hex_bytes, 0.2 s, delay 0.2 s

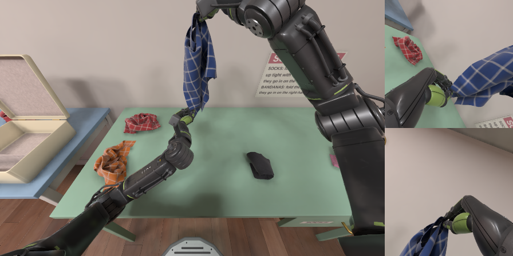R 25 3 474, -34 51 79, -20 -86 47, 0, tips 14 38 125, 22 51 126, 2 51 126, -12 47 122, -27 49 110. L 3 308 441, 63 0 78, 77 -14 -62, 0, tips 15 -48 121, 24 -56 125, 4 -55 124, -12 -51 122, -28 -53 110. Base. Head 0 42. Camera 734, 0 67 74, 100 0 0

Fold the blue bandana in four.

7DE7EF803800800800FEF80080080080080080080080080080080080080080080083F7F07EE7E57EB83EFFF800800800800800800800800800800800800800800800800800800800800
